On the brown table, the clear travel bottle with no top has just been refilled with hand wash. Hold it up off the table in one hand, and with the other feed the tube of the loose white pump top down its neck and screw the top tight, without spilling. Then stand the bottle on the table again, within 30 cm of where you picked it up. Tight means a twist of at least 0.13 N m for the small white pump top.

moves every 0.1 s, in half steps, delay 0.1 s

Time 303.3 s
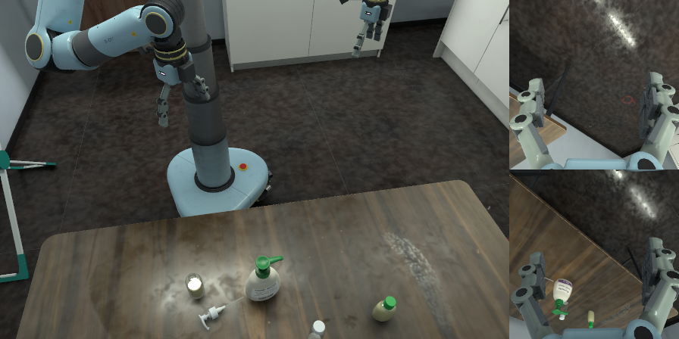C549 R453634417500600501559499581104e382605436 L580646502500600500560501580104e519611549

hold
R503498490502496500500
R509498473502492502500
R518496442506484501500
R529492410510476501500
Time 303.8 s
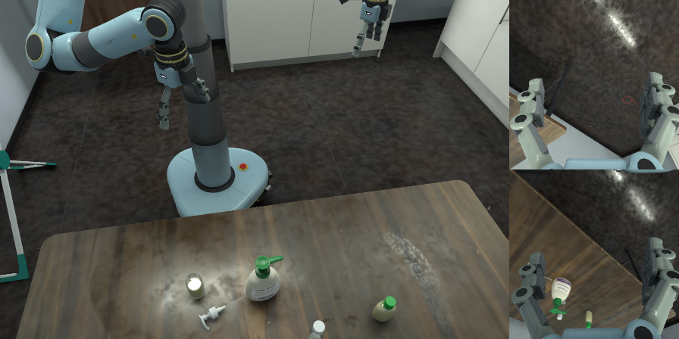C549 R454634413499600502556498583104e383605434 L580646502500600500560501580104e519611549

R534488386512470499500
R537486377512470495460
R537482373509472493460
R532478372505474493460
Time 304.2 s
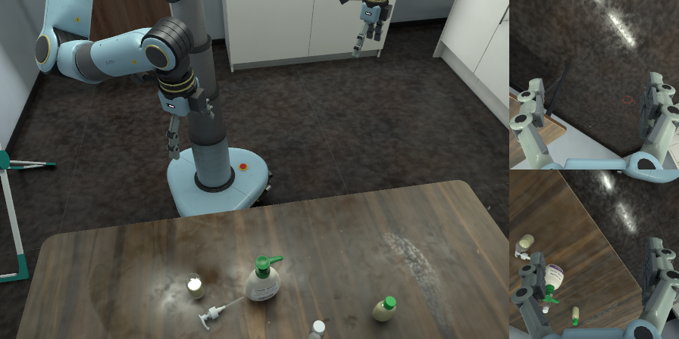C549 R462632389500599512537489592102e395600422 L580646502500600500560501580104e519611549

R529476374501476494460
R527474376499476494460
R524470385500474496462
R521464393498474498500
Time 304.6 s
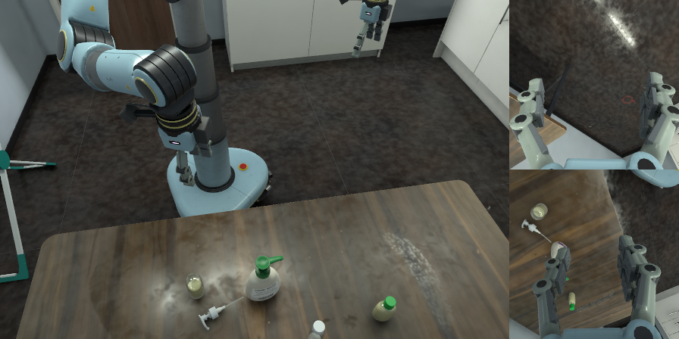C549 R467627363502599517520483597050e413592412 L580646502500600500560500580104e518611549

R518460402496474500500
R514458408494472501500
R509456415490468499500
R506454421488466497500
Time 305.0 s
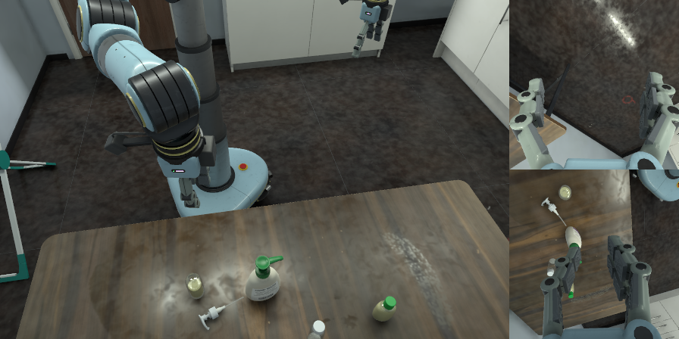C549 R471618341499599516497484599033e434571402 L580646502500600500560500580104e518611549

R503456433488466497500
R502462445486468500500
R502472464488476501500
R502484480492486501500
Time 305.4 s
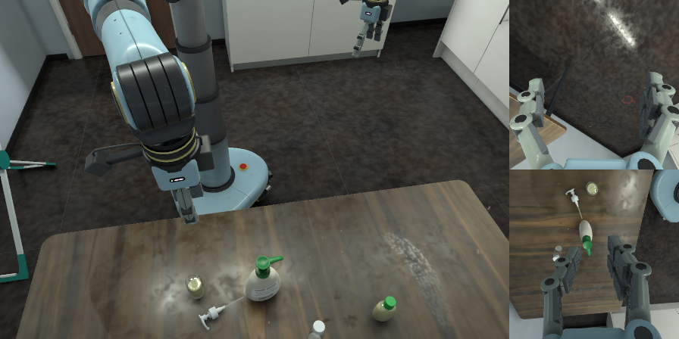C549 R471611330498600509476491597033e441553398 L580646502500600500560501580104e519611549

hold
R500498496
hold
hold
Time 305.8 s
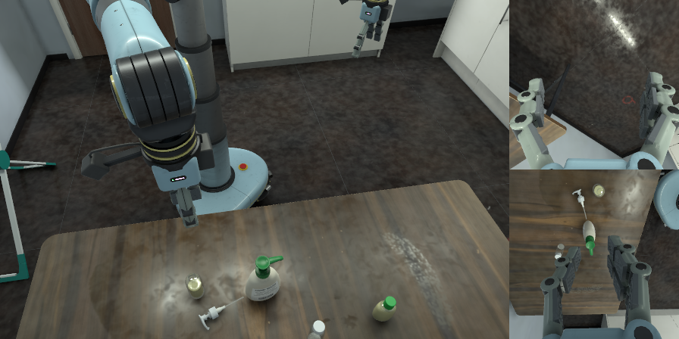C549 R472610328498600507473493596033e442552398 L580646502500600500560501580104e519611549

hold
R500502500
R500508500e498514500 L498508500e500510500
R500516502e498528500 L498518500e500520500
R498528502e498536500 L498528502e500530500
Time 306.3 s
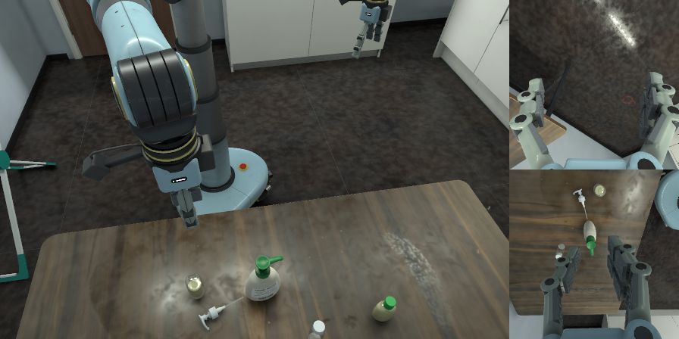C549 R472612329498600507473493596033e442554398 L580648502500600500560501580104e518613549

R500534500e498538500 L500532500e500534500
R498542500e500544500 L500542502e500540500
R500550500e500546500 L500550500e498544500
R500554500e500546500 L500554500e498546502
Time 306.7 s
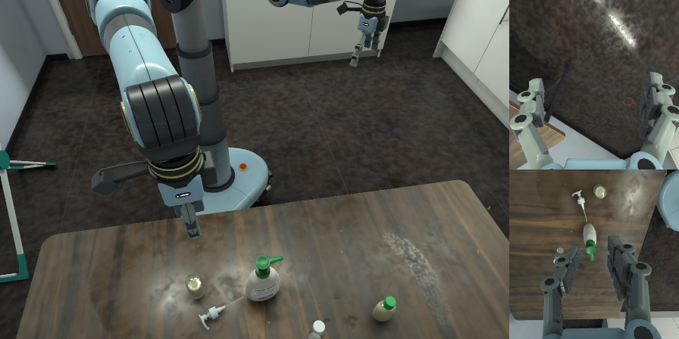C549 R471621329498600507473493596033e442563398 L580657502500600500560501580104e518621549

R500548500e500548500 L500548500e498546500
R500544500e498550500 L498546502e500546500
R498544500e498552500 L498544502e500546500
R498544502e498552500 L498544500e500546500
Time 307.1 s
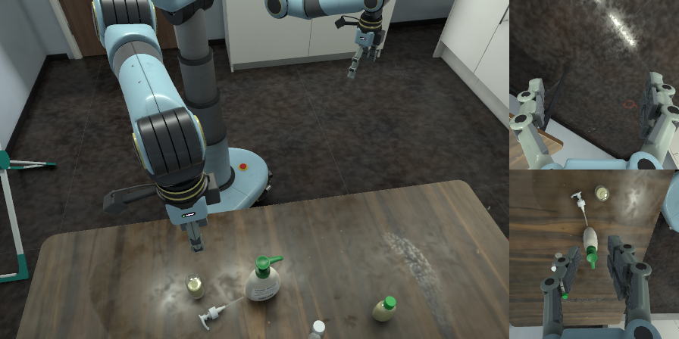C549 R472630328498600507473493596033e442571398 L580666502500600500560501580104e518628549

R500540500e498550500 L500540500e502544500
R500542500e500550500 L500542500e502544500
R500544500e498552500 L500544502e500544500
R498544502e498552500 L500542500e500544500
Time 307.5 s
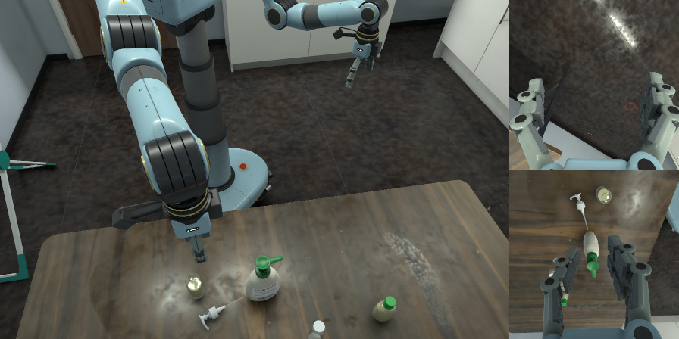C549 R472639328498600507473493596033e442581398 L580675502500600500560501580104e518637549

R498540500e498550498 L500540500e502544500
R498542500e498550498 L500542500e500544500
R500542500e498550498 L498542502e500544500
R500540502e498550498 L498540502e500544500
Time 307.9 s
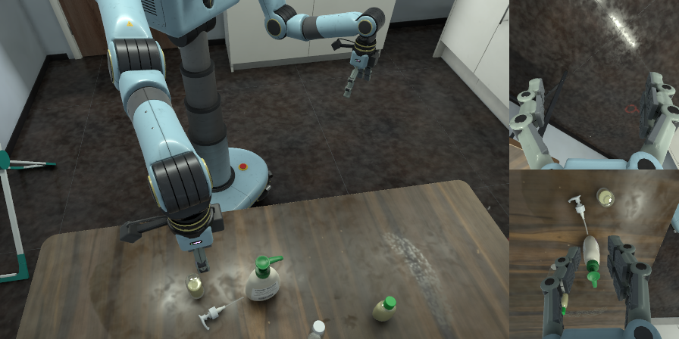C549 R471650328498600507473493596034e441595398 L580685502500600500560501580104e518649549

R500538500e498550498 L498538500e502544500
R498542500e498552498 L500542500e502544498
R498544500e498552498 L500544500e502544498
R500542502e498552498 L500544500e502544500
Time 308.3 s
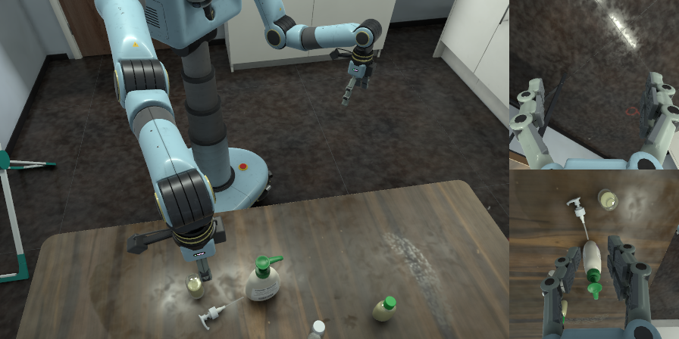C549 R471657328498600507473493596033e441603397 L580693502500600500560501580104e518656549

R500540502e498552498 L500542502e502544500
R500540500e498552498 L500540502e502544500
R498542500e498552498 L498540500e502546498
R500542500e498552498 L498540500e502546498
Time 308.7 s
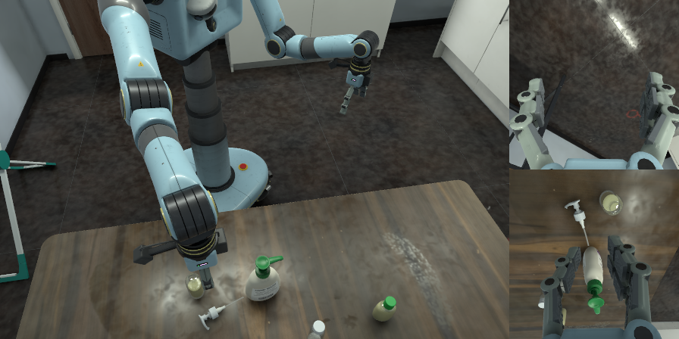C549 R471666328498600507473493596033e440614397 L580702503500600500560501580104e518665549

R500542502e498554498 L500542500e502546498
R500540502e498554498 L500542500e502544498
R500538500e498552496 L500540500e502544498
R500534500e498550496 L500534500e504544498
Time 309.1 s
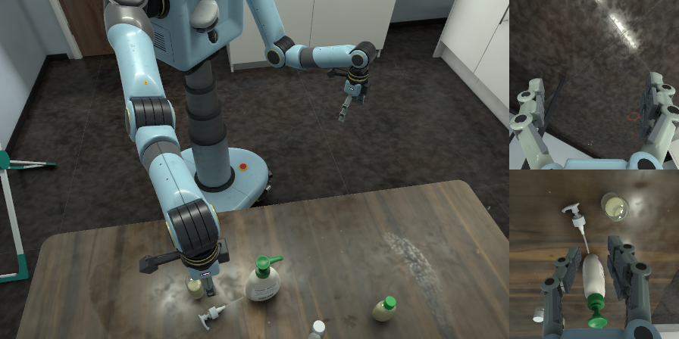C549 R472675329498600507473493596033e440625397 L580710502500600500560501580104e519675549

R500526500e498546496 L500526500e506542497
R498516500e498532496 L500516500e504528498
hold
hold
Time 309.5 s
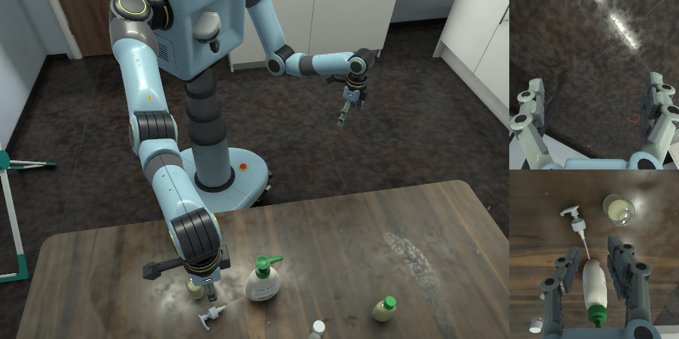C549 R471680328498600507473493596034e439634396 L580715502500600499560501580104e519683548

R500500502
hold
hold
E543500
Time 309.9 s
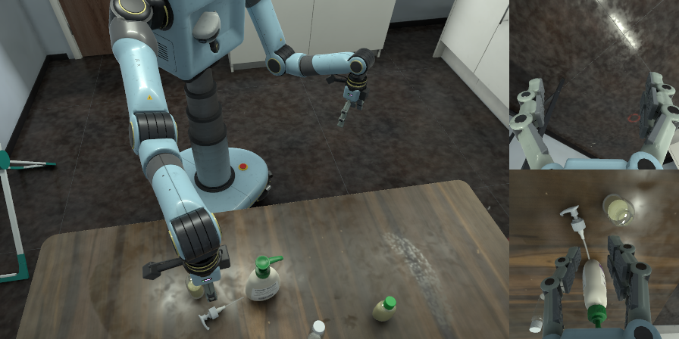C549 R472680328498600507473493596033e439634396 L580715502500600500560501580104e519683548

hold
hold
hold
hold
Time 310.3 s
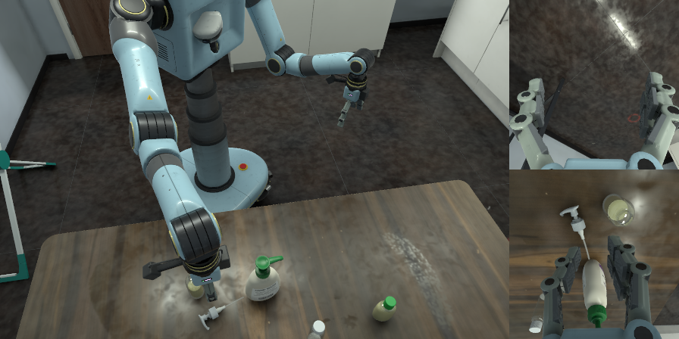C549 R472680329498600507473493596033e439634396 L580715502500600500560501580104e519683548

hold
R506512498498494498500
R512526497496488498500
R522548495494478498500
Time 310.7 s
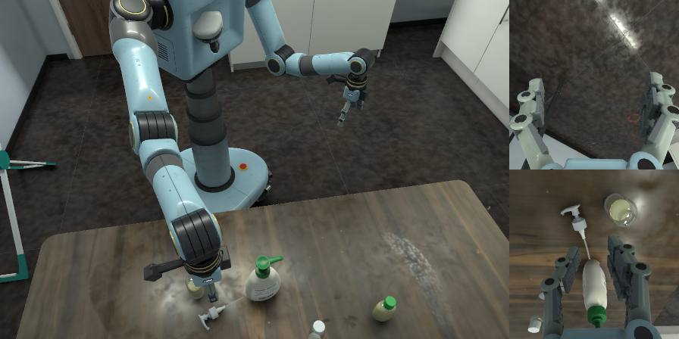C549 R473682328499600506469494595033e440635396 L580715502500600500560501580104e519683548

R528566493490472498500
R526576495492474498500
R518574497494482498500
R510558498
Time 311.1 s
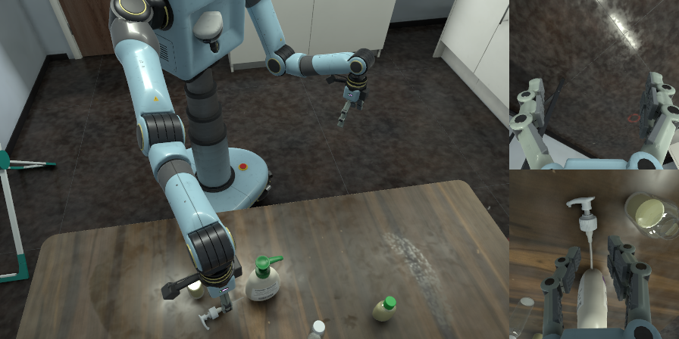C549 R477695327499600501455498589033e443637398 L580715502500600500560501580104e519683548

R502542498
R500520498
R500508500
hold
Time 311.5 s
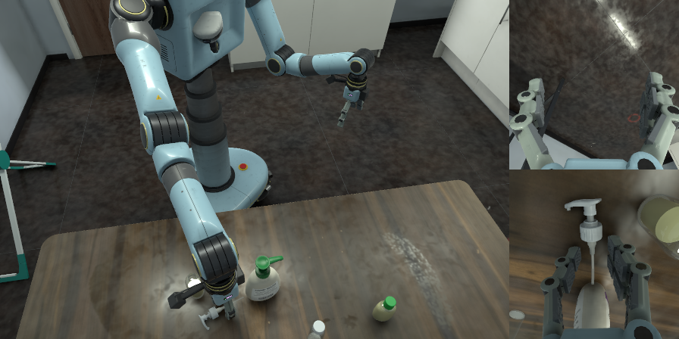C549 R478703327500600500453500588034e445636398 L580715502500600500560501580104e519683548

hold
hold
R500500500500498500466
hold
hold
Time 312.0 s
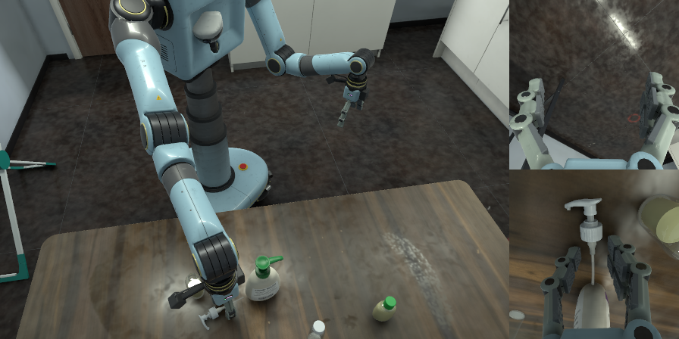C549 R478703327500600500453500588032e445636398 L580715502500600500560501580104e519683548

hold
hold
hold
hold
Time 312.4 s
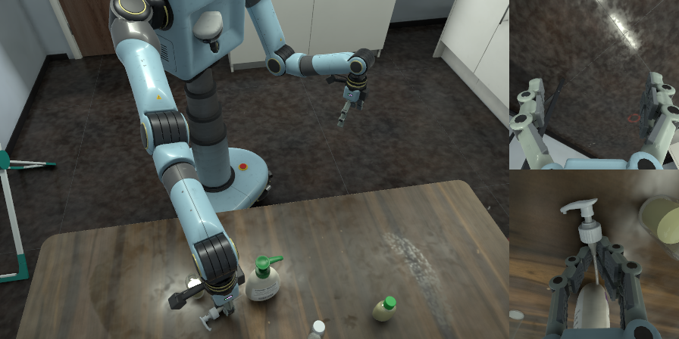C549 R478703327500600500452500588005e445636398 L580715502500600500560501580104e519683548

hold
R500486500500502500500 L502494492498504500460
R500468498500504498500 L507486480498506500460
R496438492498512496500 L514472463496512498460
R495414484498524490500 L518462449494518498460
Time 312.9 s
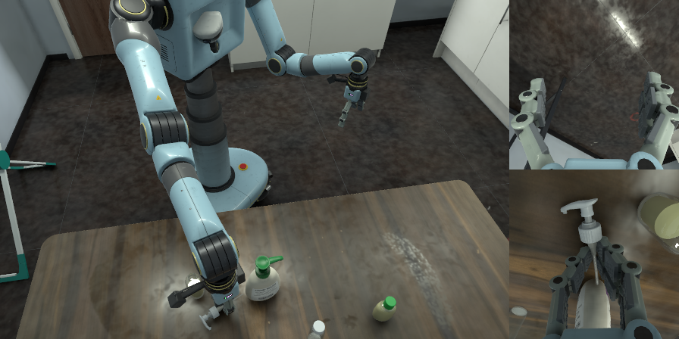C549 R478700327501600500453500589005e444636398 L580714500500600499561501579097e520682547

R501392478503542482500 L523454439494520498461
R511378478507556476500 L521452435494522500500
R526376489513562471500 L521450437494522498500
R546380506517562469500 L519448437494522498500
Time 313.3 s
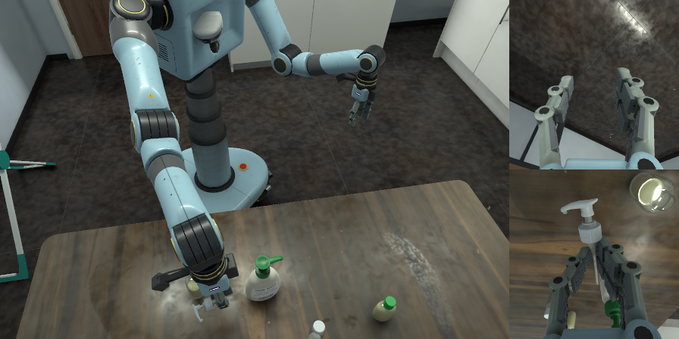C549 R479679322511599499479503598005e441631395 L585706488500600495572503569047e525676537

R565392527523558471500 L517446439494522498500
R582406546529554473500 L517444439494524500500
R595428562535546475500 L515444441494524498500
R601446574539542478500 L515442441494524498500
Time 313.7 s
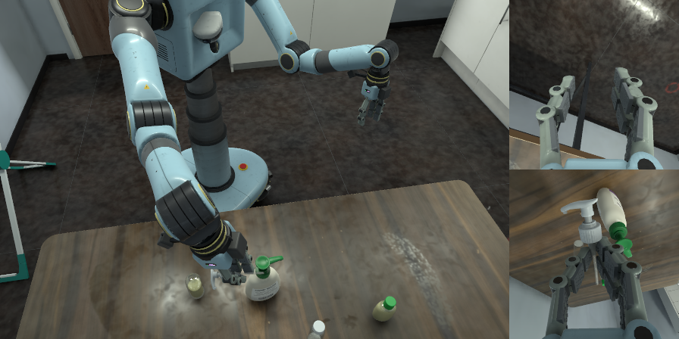C549 R491657327532595505521488597005e442624394 L588695475500600491583505556046e531667527

R605472583541538482500 L513440440492522498500
R606494587543534486500 L512438442492522498500
R604514591547530488500 L510440442492524496500
R600526592548528490500 L510440442492524494500
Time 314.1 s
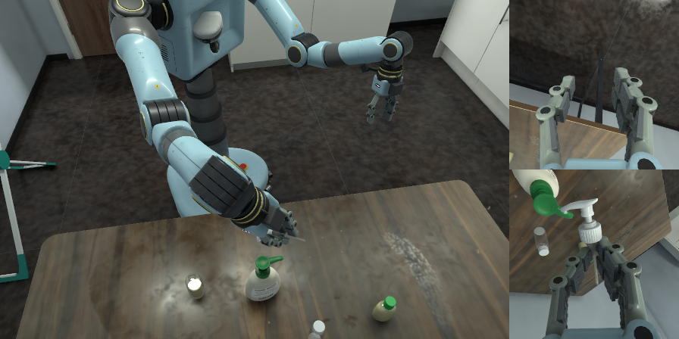C549 R513650342547586519544459580005e449627397 L591682463499599487591506541046e536655519

R596540594548528492500 L510440442490524494500
R594548594550528494500 L510438442490524494500
R590554594550528496500 L508442446490522494500
R586554594552528498500 L506448454490518494500
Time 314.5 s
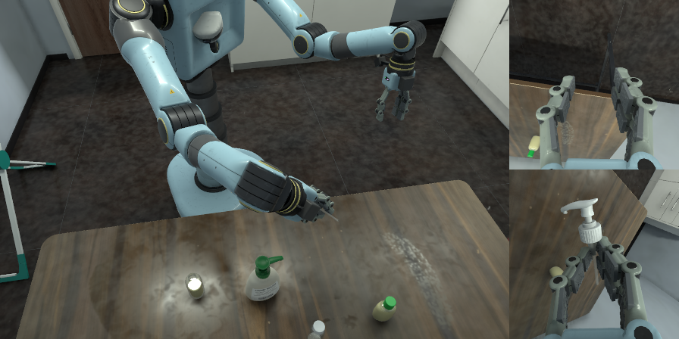C549 R533657361557574536555434551005e455635403 L593670451500598482597504524046e540643513

R584556598554528500500 L505466470492512496500
R584554598556530502500 L503480484496506496500
R584554598556532504500 L502492494498502498500
R582550598558532506500 L500496498
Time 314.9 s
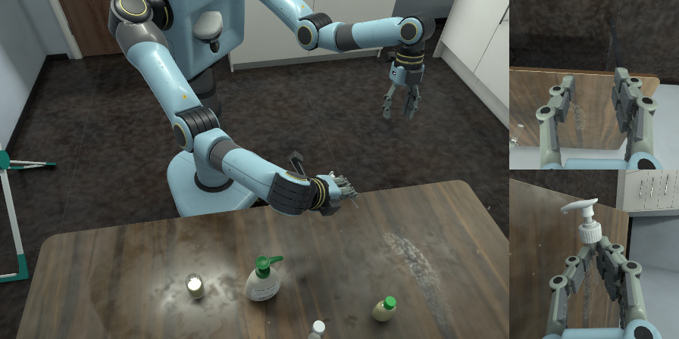C549 R551668381565559549562422511005e461645412 L594663443501597477599502514046e541635510

R584546600560532507500
R584544600562534509500
R584540604562534509500
R582534606562532509500
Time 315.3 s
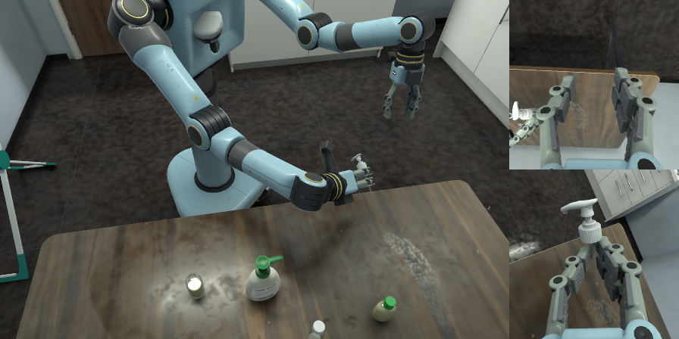C549 R570678403575538554563434458005e468656426 L594662443502597477599502514046e541635510

R579526610564530509500
R575520611562530509500
R567514609560526507500
R560506601554524504500
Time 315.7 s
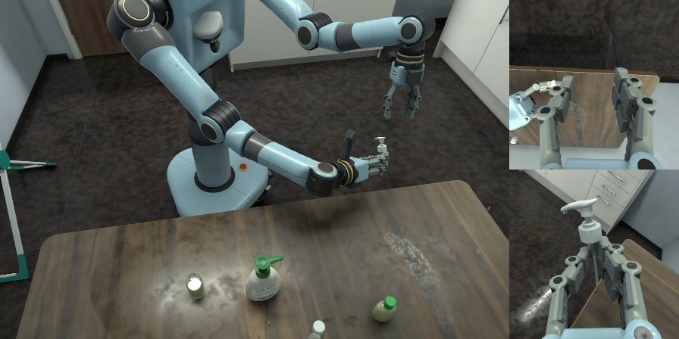C549 R585682422583522551555461426005e472661438 L594662443502597477599502514046e541635510

R541502576540516504500
R524498549524510503500
R509500522
R502500508504502500500
